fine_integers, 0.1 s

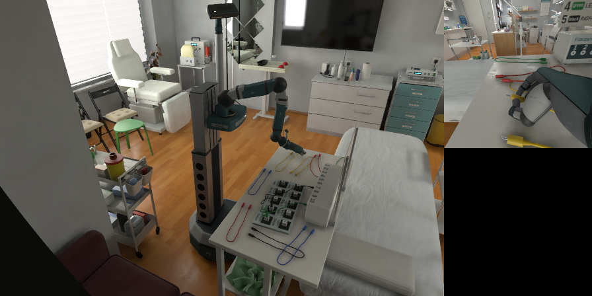R 544 188 877, 28 62 -73, 91 -42 0, 2, tips 18 34 106, 19 57 108, 7 44 66. Base. Camera 769 -1611 1915, -37 79 -49, 91 41 -3
54371,18788,87650,-21977,-14053,-8596,163,1767,3416,10603,1868,5729,10791,653,4428,6647,0,0,0

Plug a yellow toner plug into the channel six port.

54357,18791,87843,-21998,-14045,-8592,0,1860,3536,10542,1909,5498,10691,649,4419,6633,1,-1,-1
